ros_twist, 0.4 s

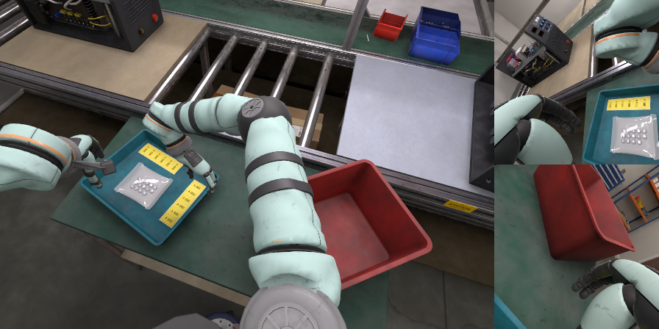R 468 -235 136, -8 13 -99, -87 -49 0, 59, tips 13 3 105, 18 74 106, 3 75 105. L 479 -43 320, 2 3 -100, -99 15 -1, 59, tips 13 -3 105, 18 -74 106, 3 -75 105. Camera 93 -184 774, 49 -25 -84, -43 -90 2

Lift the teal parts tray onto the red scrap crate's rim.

right_twist: {linear: {x: -0.004, y: 0.038, z: -0.028}, angular: {x: 0.01, y: -0.01, z: 0.00}}
right_gripper: {position: 0.044}
right_thumb: {thumb_x: 0.000, thumb_y: 0.018, thumb_z: 0.000}
right_index: {index_x: 0.000, index_y: -0.012, index_z: 0.000}
right_middle: {middle_x: 0.000, middle_y: -0.010, middle_z: 0.000}
left_twist: {linear: {x: 0.105, y: 0.086, z: -0.171}, angular: {x: 0.13, y: -0.09, z: -0.64}}
left_gripper: {position: 0.044}
left_thumb: {thumb_x: 0.000, thumb_y: -0.021, thumb_z: 0.000}
left_index: {index_x: 0.000, index_y: 0.010, index_z: 0.000}
left_middle: {middle_x: 0.000, middle_y: 0.010, middle_z: 0.000}
